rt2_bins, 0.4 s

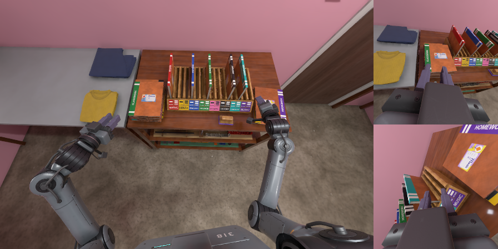R 536 -449 157, 86 -18 -47, -50 -46 -74, 28. L 495 272 255, 83 -34 -44, -37 -93 1, 28. Base. Camera 215 -8 789, 36 -5 -93, -14 -99 0

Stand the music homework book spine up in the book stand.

0 114 71 94 177 109 108 180 128 128 128 128 128 128 180 128 128 128
